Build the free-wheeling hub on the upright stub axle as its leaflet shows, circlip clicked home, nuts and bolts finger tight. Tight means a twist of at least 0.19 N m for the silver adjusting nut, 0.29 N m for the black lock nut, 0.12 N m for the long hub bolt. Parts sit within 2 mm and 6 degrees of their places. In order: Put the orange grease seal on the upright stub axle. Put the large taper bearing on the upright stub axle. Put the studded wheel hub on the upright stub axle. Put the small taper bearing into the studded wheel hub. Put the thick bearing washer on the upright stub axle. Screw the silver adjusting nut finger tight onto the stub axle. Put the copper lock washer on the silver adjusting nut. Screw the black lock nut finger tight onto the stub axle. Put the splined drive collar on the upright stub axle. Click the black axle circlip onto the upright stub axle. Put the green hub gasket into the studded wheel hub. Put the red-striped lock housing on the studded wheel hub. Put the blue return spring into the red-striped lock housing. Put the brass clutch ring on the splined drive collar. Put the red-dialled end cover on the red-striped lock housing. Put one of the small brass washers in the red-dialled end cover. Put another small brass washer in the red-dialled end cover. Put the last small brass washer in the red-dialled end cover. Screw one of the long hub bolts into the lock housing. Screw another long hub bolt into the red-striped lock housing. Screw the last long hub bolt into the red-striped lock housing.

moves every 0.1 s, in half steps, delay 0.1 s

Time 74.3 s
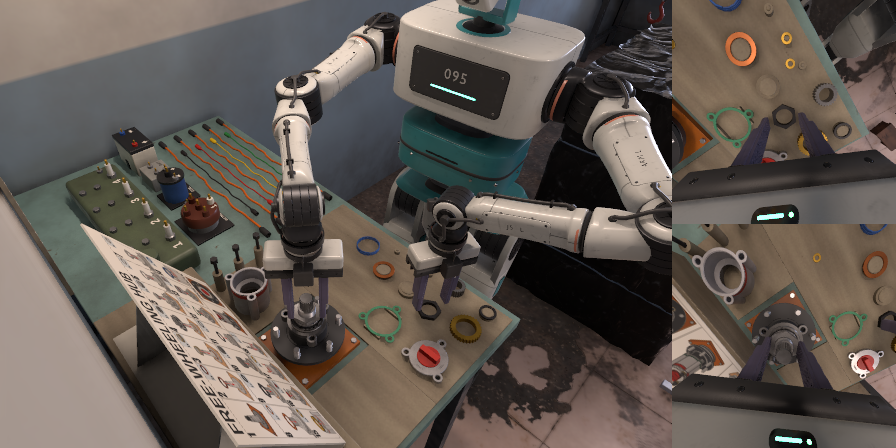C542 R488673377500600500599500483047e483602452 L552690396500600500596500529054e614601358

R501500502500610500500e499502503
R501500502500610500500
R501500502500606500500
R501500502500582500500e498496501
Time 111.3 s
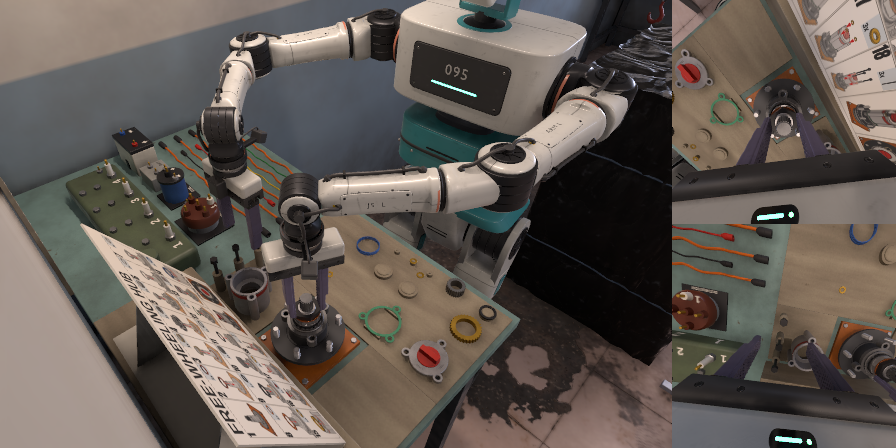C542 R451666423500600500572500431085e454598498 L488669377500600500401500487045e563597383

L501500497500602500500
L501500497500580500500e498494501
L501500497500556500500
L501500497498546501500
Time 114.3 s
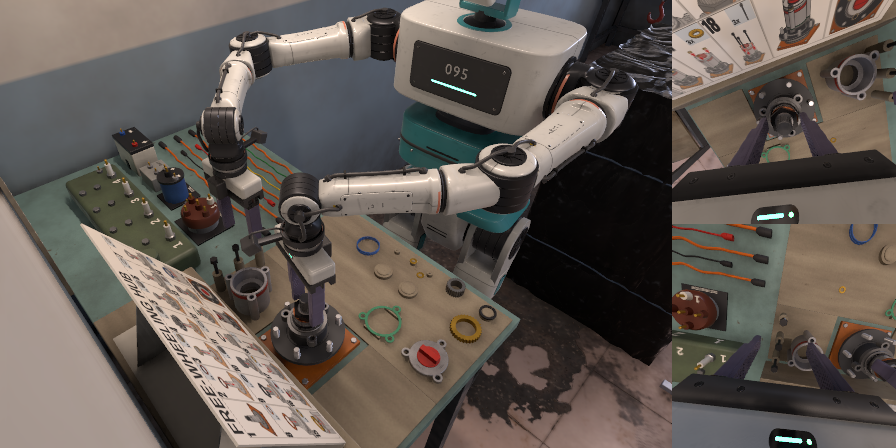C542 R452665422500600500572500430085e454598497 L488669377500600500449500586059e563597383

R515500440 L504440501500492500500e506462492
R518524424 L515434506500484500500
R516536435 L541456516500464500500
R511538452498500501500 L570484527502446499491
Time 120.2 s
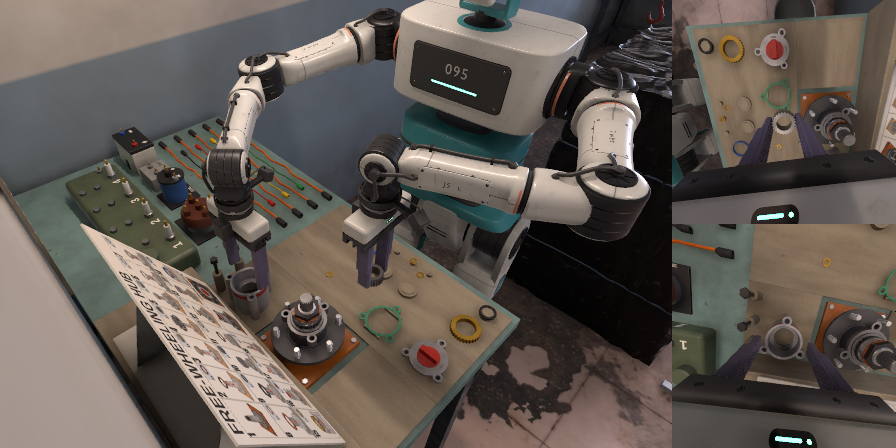C542 R456674403500600500572500430085e461603478 L514658388501600501433501426041e586591366

L404470459498504501500
L407476462
L416486465
L433496470497500503500
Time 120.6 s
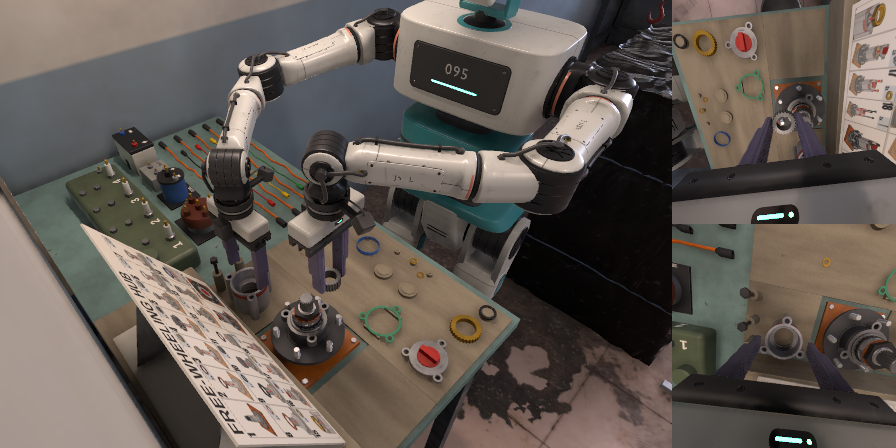C542 R456674403500600500572500430085e461602478 L494653380501600501431502427041e568589377

L455508479
L477516489
L492514494
hold
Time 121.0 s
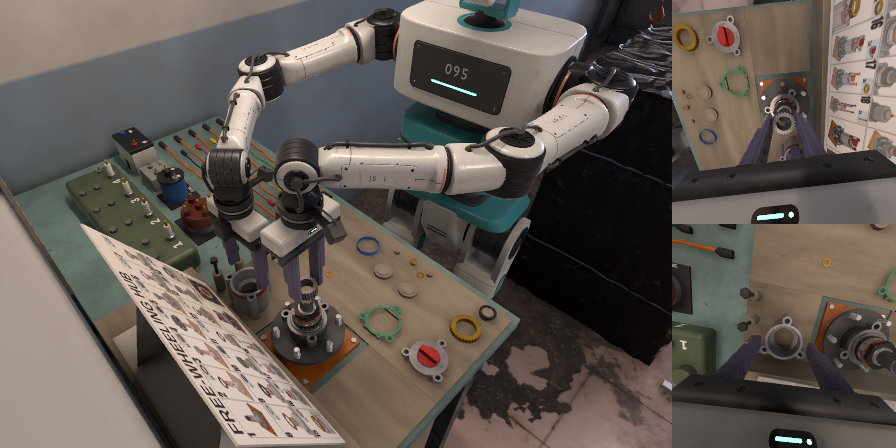C542 R456674403500600500572500430085e461603478 L488655377500600500431500427041e563590383

hold
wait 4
L500510500
L500522500e498506501
L500524500e500506500
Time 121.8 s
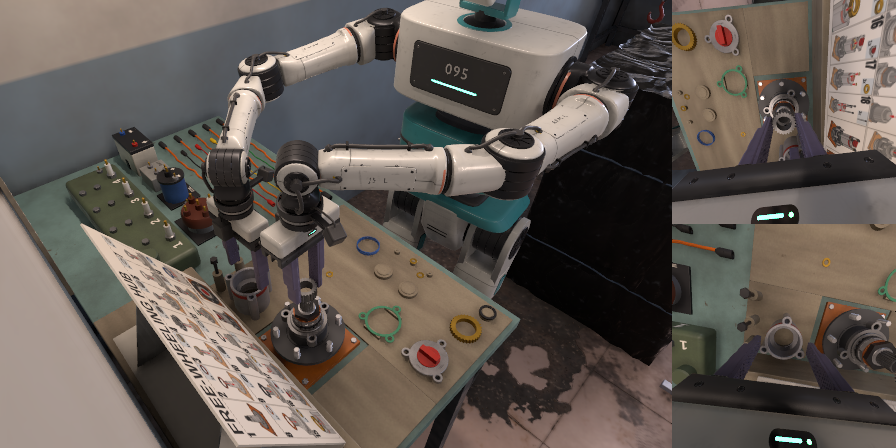C542 R456674403500600500572500430085e461602478 L488657377500600500432500427041e563591383

L501520502e501510502
L501526502e499512498
Re499496498 L499532498
L499526498
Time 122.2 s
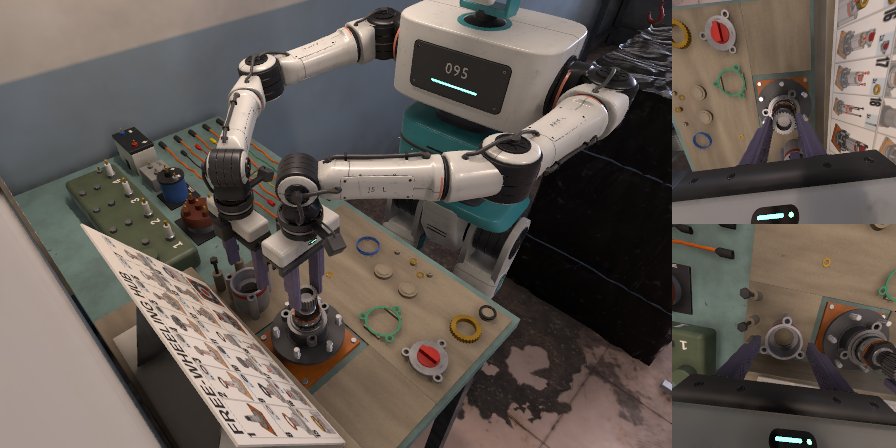C542 R456675403500600500572500430085e461602478 L488663377500600500431500427041e563593383

L500518500
hold
hold
R498484505 L500502500500500500515
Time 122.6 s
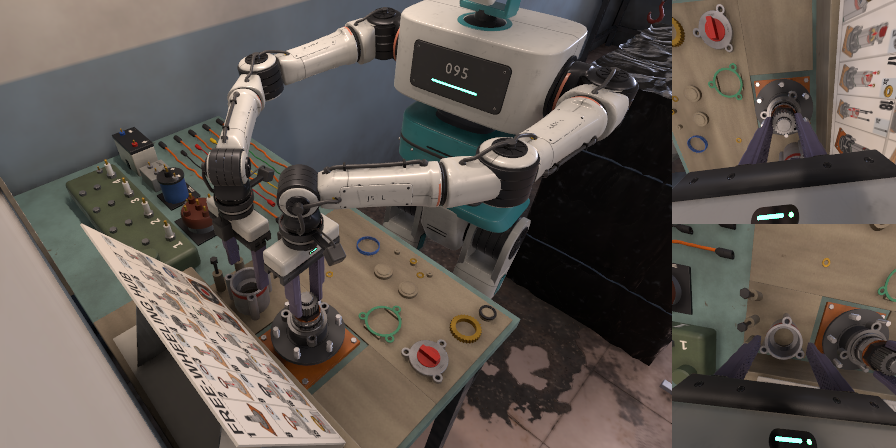C542 R456674403500600500572500430085e461602478 L488666377500600500432500427041e563594383

R496468514 L500502500500500500510
R492460532
R490462550
R488472553
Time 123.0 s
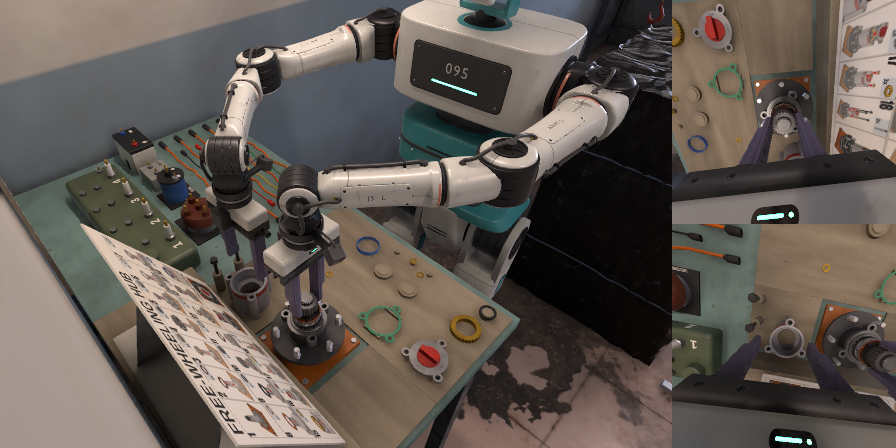C542 R455668408500600500572500430085e458599485 L488666377500600500432500427044e563594383

R488486546 L499498498
R492498532 L499482498
R496506520 L503464501
R499506509 L516450503500490500500
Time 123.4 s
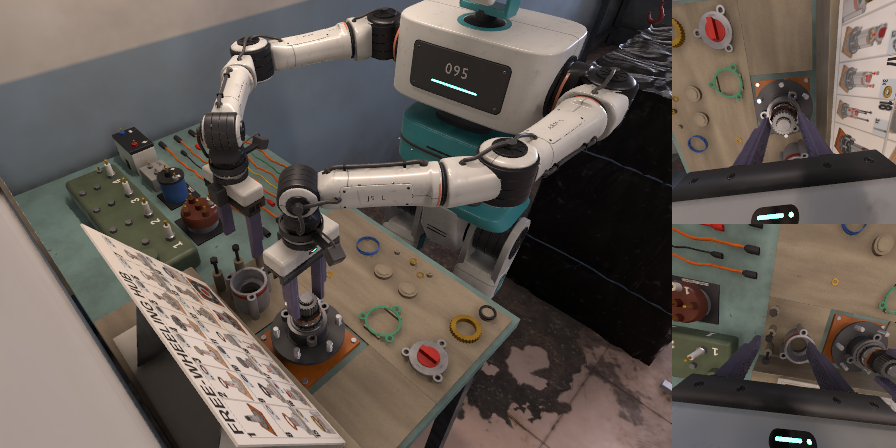C542 R453665417500600500572500430085e455598493 L488663377500600500432500427051e563593383

L534448505500478500500
R500500500 L565468510500464500500
L591494513502454499494
L604512515502450499500
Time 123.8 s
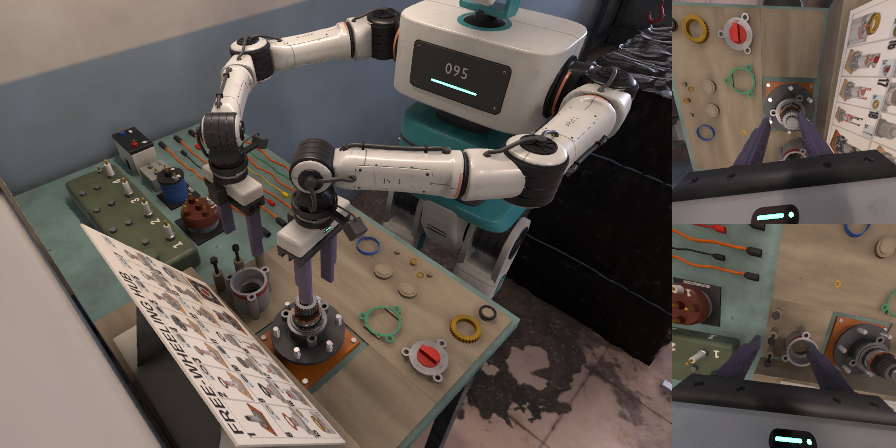C542 R453666418500600500572500430085e455599493 L498655379499600499448499415051e576589371

L605520517502450499500
L601524518501450497500e584508456
L601526518503450497500e579508465
L603530518503448497500e581510472
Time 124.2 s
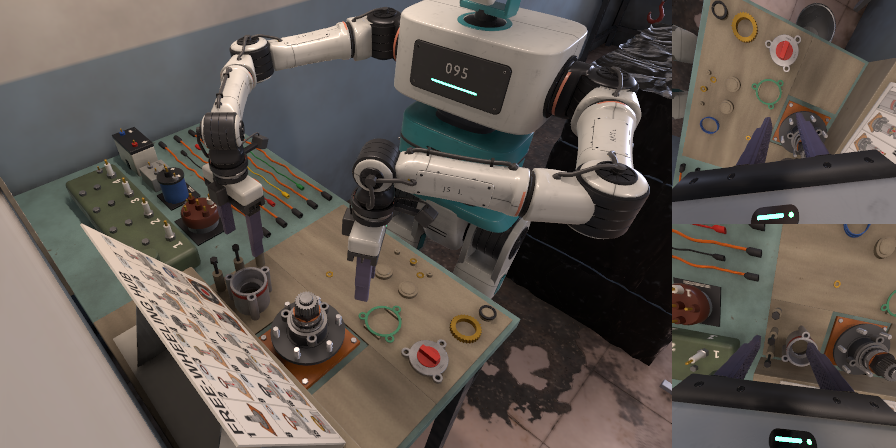C542 R453665418500600500572500430085e455598493 L520659382499600499483499402045e596591361

L603534518503448497500
L601534516501450497500
L599534517501450497500
L597536518502450499500
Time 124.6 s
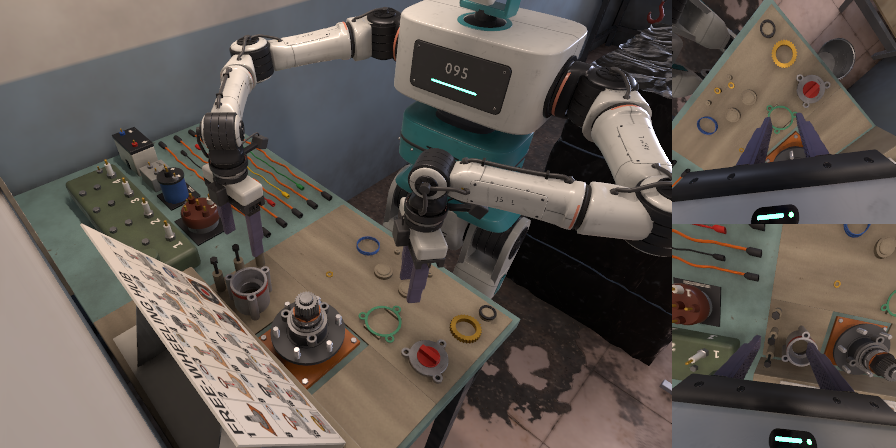C542 R453666418500600500572500430085e455598493 L542666386499600499521499402045e614594358

L598538515502450499500
L598542515501450497500
L594542516501450497500
L590544516501462497500e583512514
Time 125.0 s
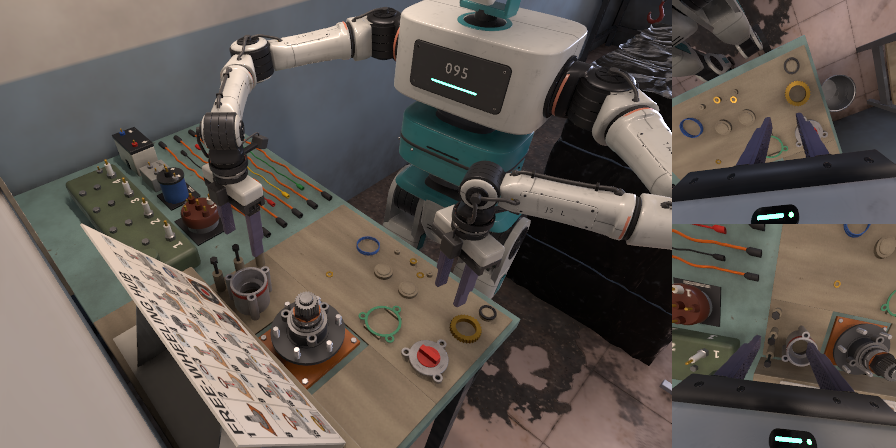C542 R453666418500600500572500430085e455598493 L563674390499600499556500417045e634599359

L585546513502476499500e577506520
L572546512502488499500e568510521
L554542509e549514519
L532532506e523508511
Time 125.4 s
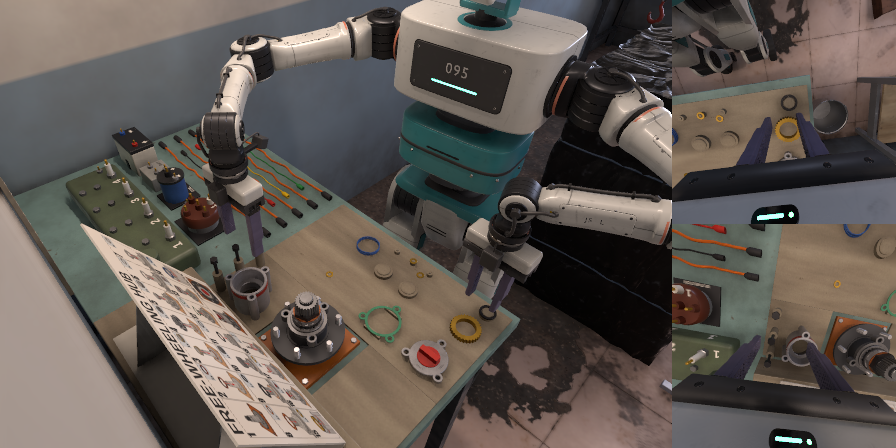C542 R453666418500600500572500430085e455598493 L580684393500600500569501427045e649601363

L516524503
L506512500
hold
L500500500
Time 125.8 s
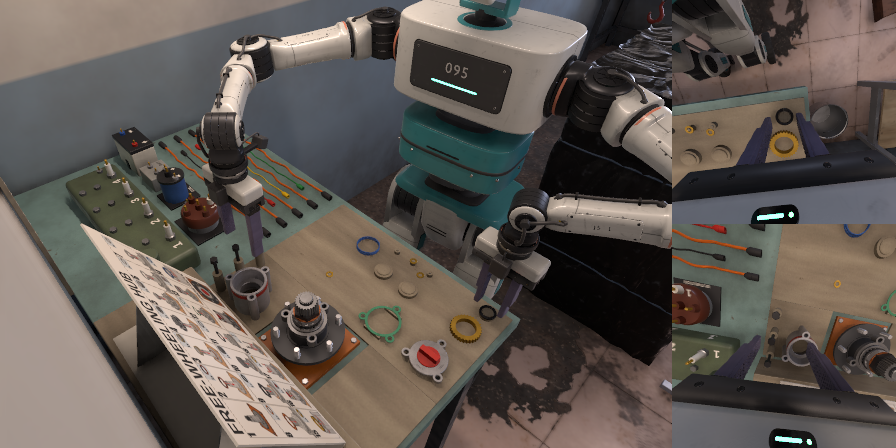C542 R453666418500600500572500430085e455598493 L583689393500600500568500427045e650601364

hold
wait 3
L500514500
L500528500
L499528498
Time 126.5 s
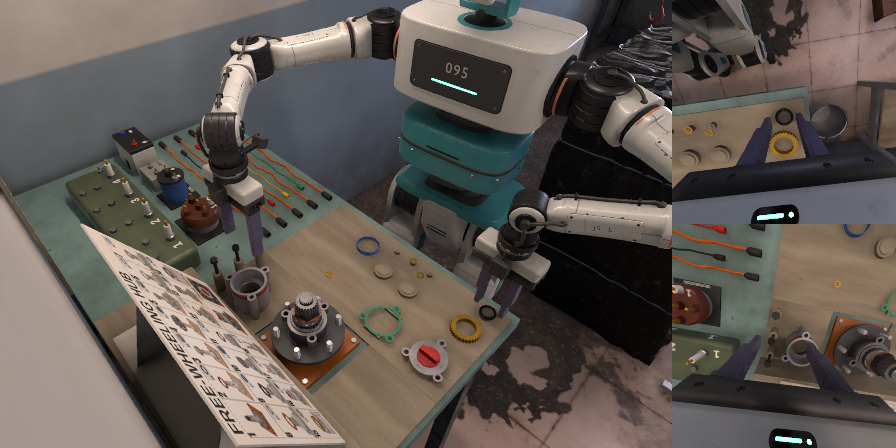C542 R453666418500600500572500430085e455598493 L583691393500600500568500427045e649603364

L500520500
hold
hold
hold
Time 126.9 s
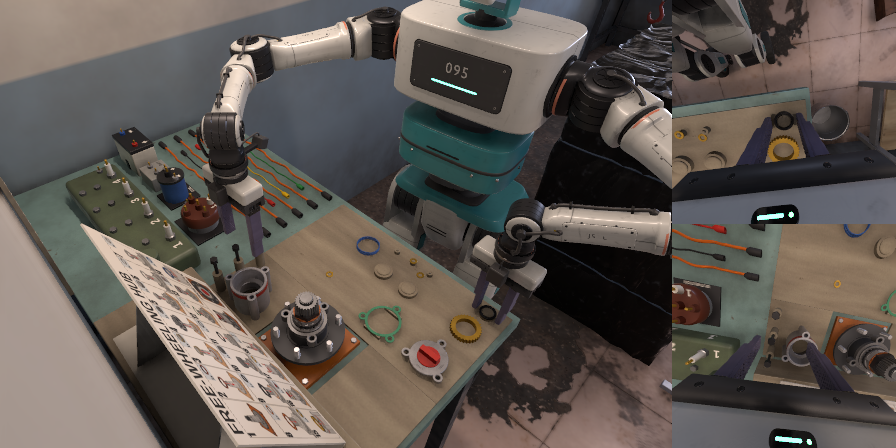C542 R453666418500600500572500430085e455598493 L583694393500600500568500427045e649604364

L500500500500500500479
hold
hold
hold
hold
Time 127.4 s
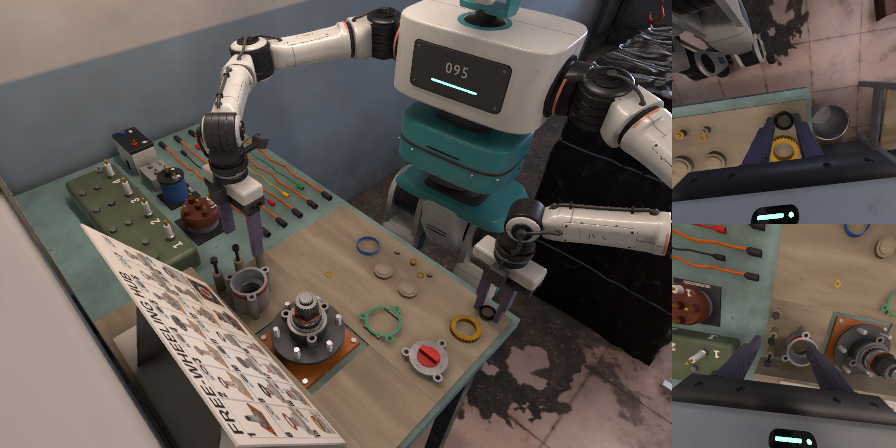C542 R453666418500600500572500430085e455598493 L583694393500600500568500427036e649604364

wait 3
L500490500
L497478499
L489464498
L475454496
L449448492
